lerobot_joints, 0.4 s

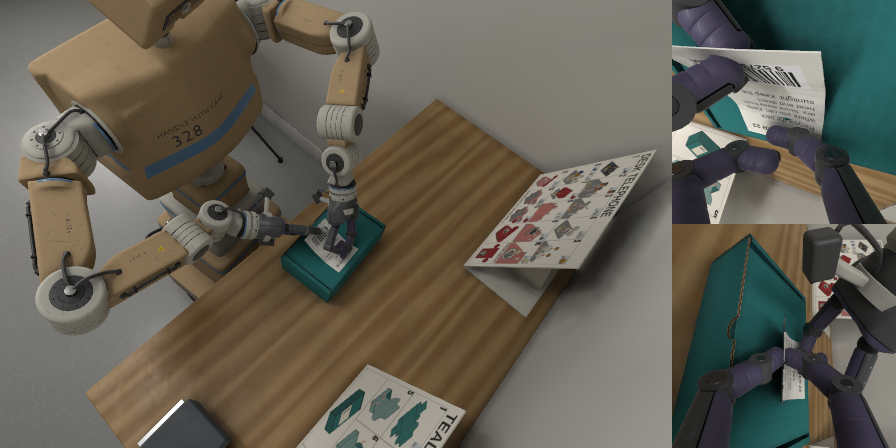R joints 90 39 -106 127 -10 -43 121, 450 -33 945, 63 65 -42, 57 -2 82, 0, tips 0 -6 145, 0 5 146. L joints 109 2 -109 77 -48 0 78, 532 -23 923, 41 -38 -83, 11 93 -36, 0, tips 0 -7 142, 0 -11 109. Torso joints 427. Base. Camera 673 -370 1755, -21 42 -88, 80 59 8
{"right_j1.pos": 90.1, "right_j2.pos": 38.9, "right_j3.pos": -106.0, "right_j4.pos": 127.2, "right_j5.pos": -9.8, "right_j6.pos": -42.6, "right_j7.pos": 121.3, "right_grip.pos": 0, "right_thumb_x.pos": 0.0, "right_thumb_y.pos": -6.2, "right_thumb_z.pos": 144.9, "right_index_x.pos": 0.0, "right_index_y.pos": 5.2, "right_index_z.pos": 146.1, "left_j1.pos": 109.0, "left_j2.pos": 2.5, "left_j3.pos": -108.5, "left_j4.pos": 77.5, "left_j5.pos": -48.1, "left_j6.pos": 0.2, "left_j7.pos": 78.1, "left_grip.pos": 0, "left_thumb_x.pos": 0.0, "left_thumb_y.pos": -7.2, "left_thumb_z.pos": 141.7, "left_index_x.pos": 0.0, "left_index_y.pos": -11.1, "left_index_z.pos": 108.5, "t1.pos": 427.0, "forward.pos": 0.0, "left.pos": 0.0, "turn_left.pos": 0.0}

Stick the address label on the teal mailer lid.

{"right_j1.pos": 90.4, "right_j2.pos": 38.8, "right_j3.pos": -105.9, "right_j4.pos": 127.1, "right_j5.pos": -10.2, "right_j6.pos": -42.5, "right_j7.pos": 121.7, "right_grip.pos": 0, "right_thumb_x.pos": 0.0, "right_thumb_y.pos": -3.2, "right_thumb_z.pos": 143.9, "right_index_x.pos": 0.0, "right_index_y.pos": -0.8, "right_index_z.pos": 144.1, "left_j1.pos": 108.3, "left_j2.pos": 1.9, "left_j3.pos": -108.9, "left_j4.pos": 76.9, "left_j5.pos": -47.9, "left_j6.pos": 0.3, "left_j7.pos": 77.8, "left_grip.pos": 2, "left_thumb_x.pos": 0.0, "left_thumb_y.pos": 8.9, "left_thumb_z.pos": 150.0, "left_index_x.pos": 0.0, "left_index_y.pos": -11.6, "left_index_z.pos": 108.4, "t1.pos": 426.5, "forward.pos": 0.0, "left.pos": -0.1, "turn_left.pos": 0.0}
